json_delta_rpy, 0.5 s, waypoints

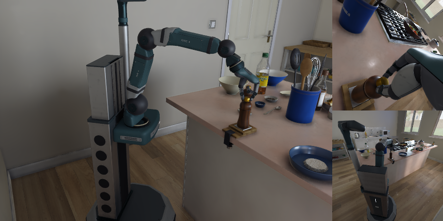R 593 -68 163, 0 0 -100, 99 -15 0, 10, tips 16 28 125, 16 62 126, 7 44 70. Base. Camera 457 -1208 578, -18 90 -41, 98 21 2

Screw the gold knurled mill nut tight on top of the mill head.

{"arm": {"position": {"x": -0.1, "y": -0.1, "z": 0.1}, "rotation": {"roll": 0.1, "pitch": 0.0, "yaw": 0.1}, "grip": 0.14, "thumb": {"thumb_x": -12.3, "thumb_y": -1.2, "thumb_z": -0.2}, "index": {"index_x": 10.7, "index_y": 1.3, "index_z": 0.0}, "middle": {"middle_x": 0.0, "middle_y": -0.1, "middle_z": 0.0}}}
